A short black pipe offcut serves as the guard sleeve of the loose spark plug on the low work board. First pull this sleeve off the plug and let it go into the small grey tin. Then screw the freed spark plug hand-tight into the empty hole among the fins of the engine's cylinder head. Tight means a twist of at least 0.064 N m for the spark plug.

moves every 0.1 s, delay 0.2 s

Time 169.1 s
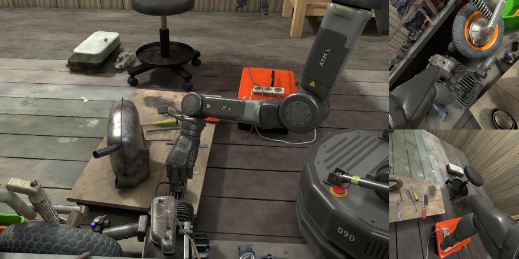C535 R555587557500600500436500576096t515488623i521606624m504606625r487607622l472604602e638531581 L492676441500600499566500575001t517463625i524447625m506445625r491460563l479461557e570604415

L500498499501560501500m500505498l501499498e484464436
L500499499500560501500t498488496r500500497l500500498
L499499500501560500500
L500499501501560500500r500499497l500500498
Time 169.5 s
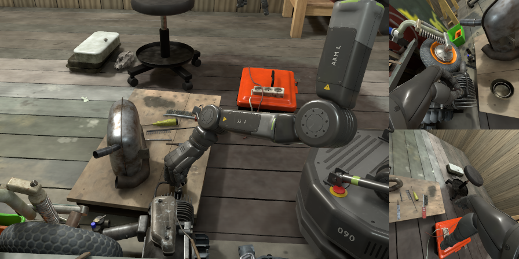C535 R554587557500600500436500576096t515488623i521606624m504606625r487607622l472604602e638531581 L493676441500600499599500512001t517462624i524446625m506445625r490460561l479460555e565591389

L500499501501558500500
L500499500501550500500
L499498500501539499500r500499498l500499499
R501499500 L499498499501533500500
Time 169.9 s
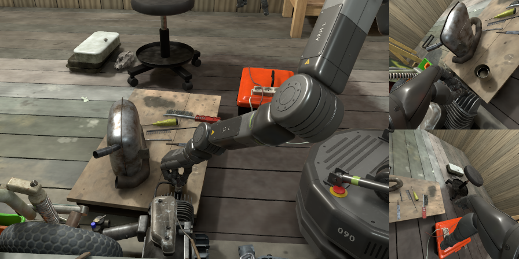C535 R554587557500600500436500576096t515488623i521606624m504606625r487607622l472604602e638531581 L493676441500600499571500430001t515463625i524447624m506445625r490459558l479460553e542570382

L498498500501535500500e465482524
L498498500500545500500i499501500r499499499l500499499
L498498500499553500500
L499498500500558500500e486514536
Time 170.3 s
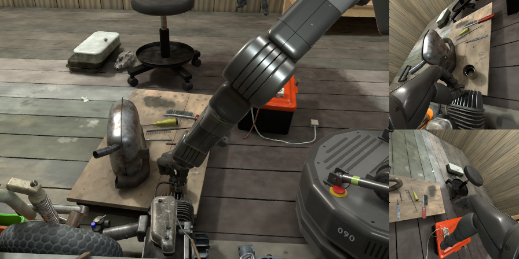C535 R555587557500600500436500576096t515488623i521606624m504606625r487607622l472604602e638532581 L493676441500600500535501406001t516463625i524447624m506445625r490458556l478459552e527562391

L499498500500560500500
L499499501499559500500
L499498501499552500500
L499498501499532500500
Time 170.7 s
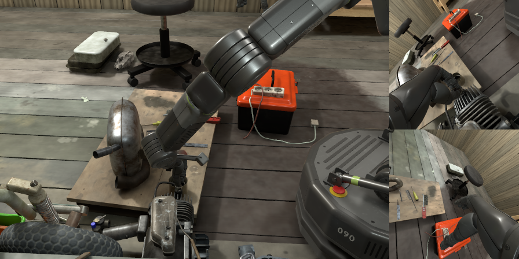C535 R554587557500600500436500576096t515488623i521606624m504606625r487607622l472604602e638531581 L492676440500600501457501410002t516462624i523446625m506444626r490457556l478459551e522568406

hold
Lt497490496i500503499
Lt497492497i500502499m500505498
hold
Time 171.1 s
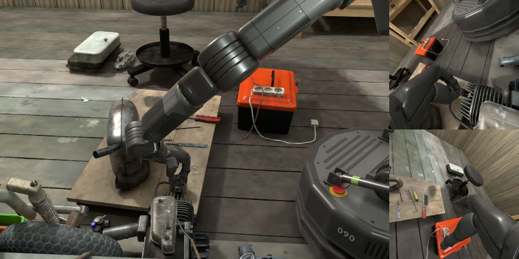C535 R554587557500600500436500576096t515488623i521606624m504606625r487607622l472604602e638531581 L492676440500600500426500433002t516462624i523446625m506444626r490457556l478459551e521571414

hold
L500498501500495500500t498495499i500501500m500504499
L500499501500489500500t500499500m500501500
L501499500500478500500t500501500i500499500m500499500
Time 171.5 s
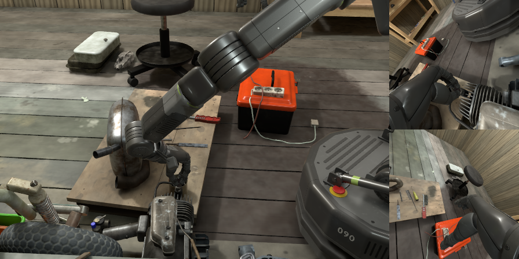C535 R554587557500600500435500576096t515488623i521606624m504606625r487607622l472604602e638531581 L492676441500600500428500431002t516462624i524446625m506444626r490457556l478459551e521571414

L501499500500467501500t500501500i500498500m500498500
L501499500500454501500t500502500i500497500m500497500
L501498500500445500500t500502500i500497500m500497500
L501498500501441500500t500503500i500497500m500497500
